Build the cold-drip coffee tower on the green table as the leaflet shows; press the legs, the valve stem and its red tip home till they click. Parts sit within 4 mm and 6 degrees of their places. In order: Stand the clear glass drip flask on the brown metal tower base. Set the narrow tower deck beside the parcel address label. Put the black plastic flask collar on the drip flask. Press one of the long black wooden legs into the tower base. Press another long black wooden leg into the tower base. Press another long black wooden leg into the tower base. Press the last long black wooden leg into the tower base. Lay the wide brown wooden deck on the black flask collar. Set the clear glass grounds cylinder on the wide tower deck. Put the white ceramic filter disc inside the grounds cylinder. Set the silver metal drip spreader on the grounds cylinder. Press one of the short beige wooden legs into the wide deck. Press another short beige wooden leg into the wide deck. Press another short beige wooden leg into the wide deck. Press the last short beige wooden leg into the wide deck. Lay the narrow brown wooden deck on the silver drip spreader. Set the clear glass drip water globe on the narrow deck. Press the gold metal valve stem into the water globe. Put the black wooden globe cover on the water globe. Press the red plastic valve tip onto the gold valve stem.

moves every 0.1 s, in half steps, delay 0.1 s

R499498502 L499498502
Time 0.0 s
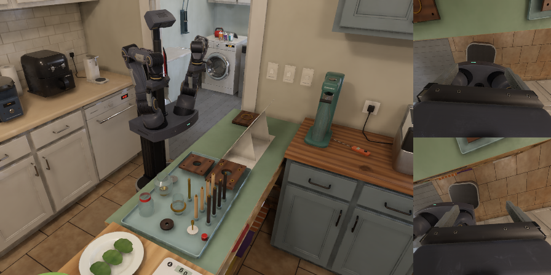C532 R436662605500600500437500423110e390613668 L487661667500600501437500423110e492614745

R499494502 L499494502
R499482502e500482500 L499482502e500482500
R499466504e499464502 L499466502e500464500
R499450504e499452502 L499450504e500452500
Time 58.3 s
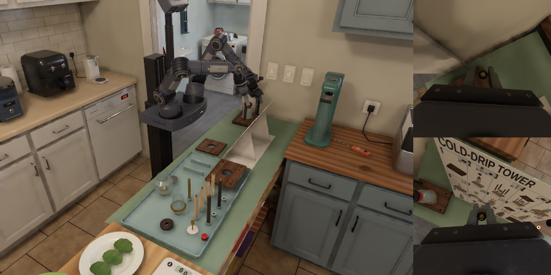C532 R563675631537593500501500400015e467614608 L601710721546585526550500413031e520604713

hold
L498482501
L498460501
L498442501
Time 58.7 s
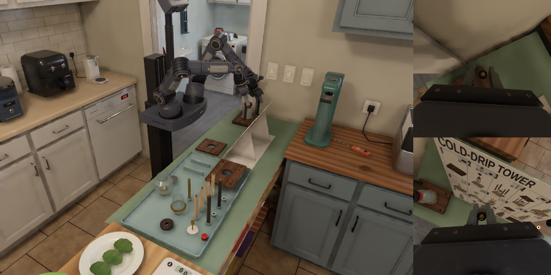C532 R564675631537593500501500400015e467614608 L601708721546585527550500413031e519603713

L498430499
R502504515 L498422499
R508514531 L500416500500502500505
R518526557 L504434493499514502500
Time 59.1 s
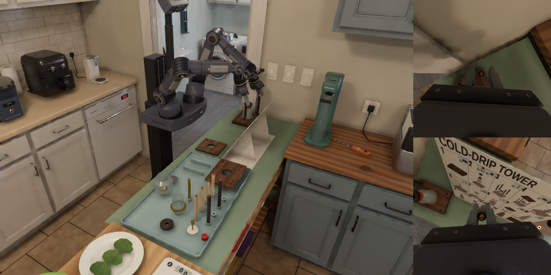C532 R564676633537593500501500400015e467614608 L601694720546585526550500413031e514598721

R525536575 L509456482499528504500
R528542587 L514476473499536504500
R529544591e562518532 L514484473499538504500
R528542593e563522536 L512486472497538503500
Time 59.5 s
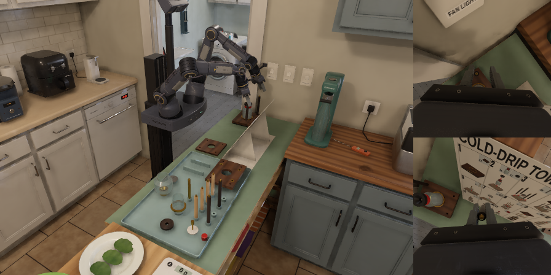C532 R569684648537593500501500400015e476616613 L603685716548586516532500405036e512594731

R529542591e563522542 L510486472498538506500
R529542591e562522546 L508484471498538506500
R529542591501500498500e563524550 L510484472499538504500
R527544590e558528553 L509486474499538504500
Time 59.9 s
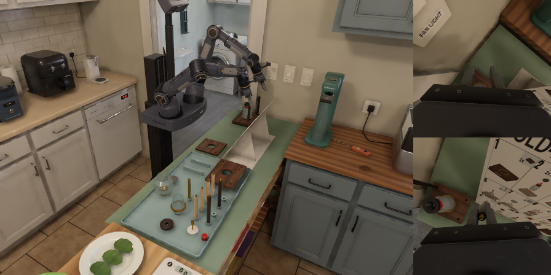C532 R576693666537593500501500400015e489620622 L605683710547588502505500400036e515594739

R526542586e554528559 L507486473501538504500
R522534570e544526551 L507484473501538504500
R516522554e533520538 L508484471501538504500
R507512529 L508486471501538504500
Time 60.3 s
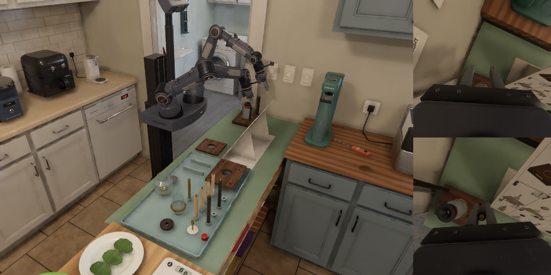C532 R581701683537593500500500400015e500625633 L608680705543590490478500402036e518595744

L506486471501538504500
L505486472503538505500
L505484472503538505500
L505486472503538505500
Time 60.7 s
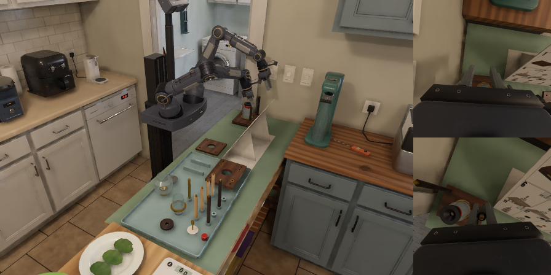C532 R582702685537593500500500400015e503627636 L610678700537591482456500410036e523597746

L507484475501538502500
L506486479501532502500
L502490484501524502500
L499494489502514501500
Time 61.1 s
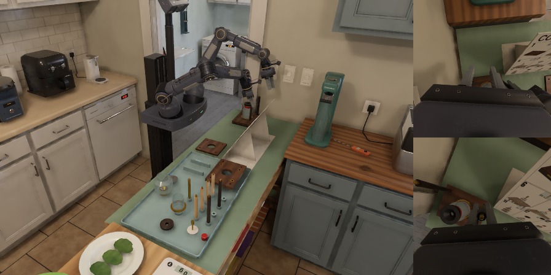C532 R582702685537593501501500400015e503627636 L612675695528593474433499426036e528599747

hold
hold
hold
hold
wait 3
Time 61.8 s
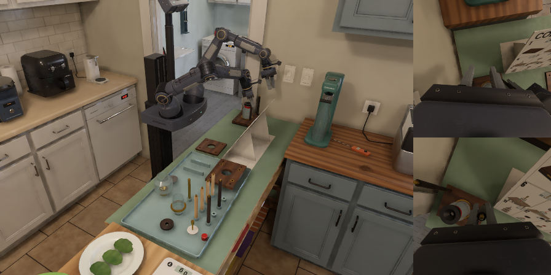C532 R582702685537593501501500400015e502627636 L612675694527593474430500429036e529600746

hold
R497510497499500498500
R497520497
R499524498
R499522498
R499518498
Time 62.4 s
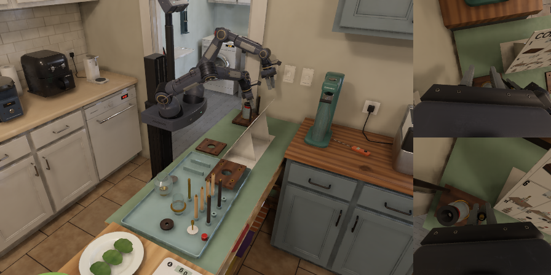C532 R582706685538592500501500400015e503628636 L612675694527593474430500429036e529600746

R496516499
hold
R496504499 L497498497
hold
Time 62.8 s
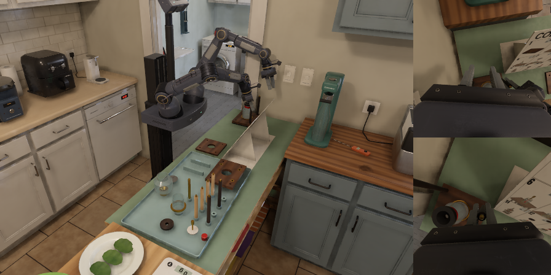C532 R582709685538592500501500400015e504629636 L612675694527593474430500429036e529600746

hold
R496506499
R498514499
R499518498
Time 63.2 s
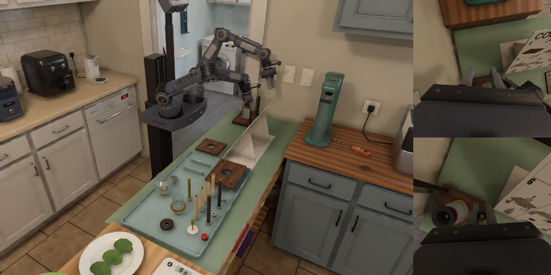C532 R582710685538592500501500400015e504629636 L612675693527593474430500429036e529600746

R501516498
hold
hold
R494504498
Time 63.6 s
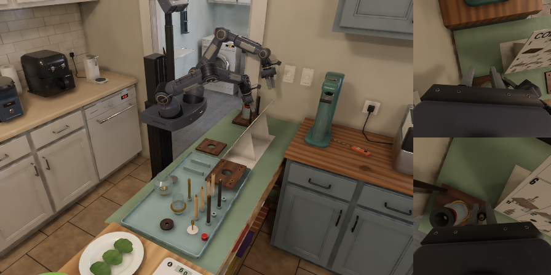C532 R582711685538592500501500400015e505630636 L611675693527593474430500429036e529600746

R494496498
R492494498
hold
hold
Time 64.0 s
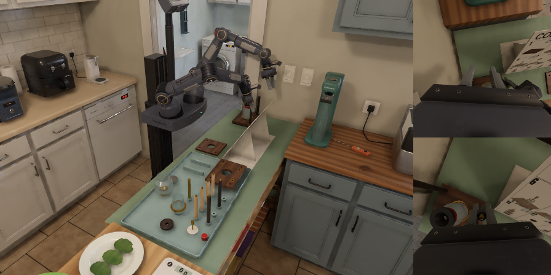C532 R582711685538592500500500400015e504629636 L612675693526593474430500429036e529600746

hold
R496498499500500500500
hold
hold
hold
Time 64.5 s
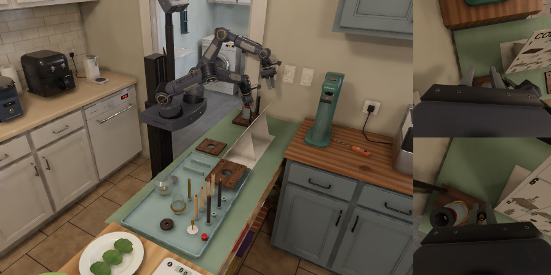C532 R582711685538592500500500400015e504629636 L612675693527593474430500429036e529600746

R498498499
hold
hold
hold
R496498499500500500516
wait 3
R498498499
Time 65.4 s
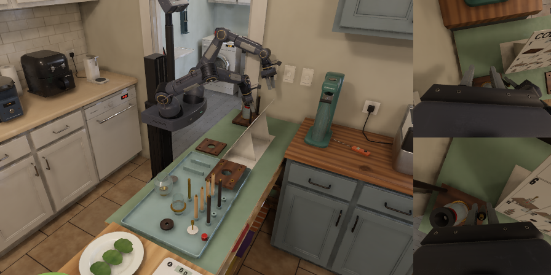C532 R582711685538592500500500400028e504629636 L612675693527593474430500429036e529600746

R496484499
R494462498
R494442500
R496432501
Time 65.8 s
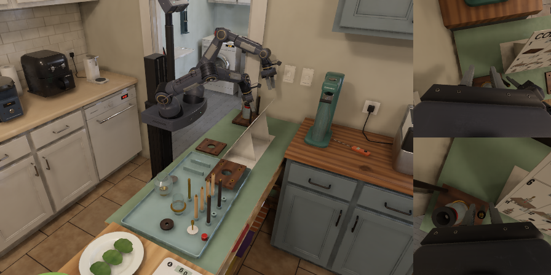C532 R582708685538592500500500400031e503628636 L612675693527593474430500429036e529600746

R496426499
R498420493498500499505
R488432468498504499500e476478483
R477448432500512500500e462476458
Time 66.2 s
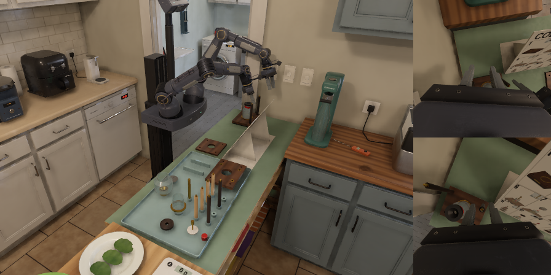C532 R582693684538592500500500400031e499622636 L612675693527593474430500429036e529600746

R467470400500516500500e451476443
R464478389500518500500e445476443
R462482390500518500500e444480447 L492500492
R462482390499518502500 L484504477
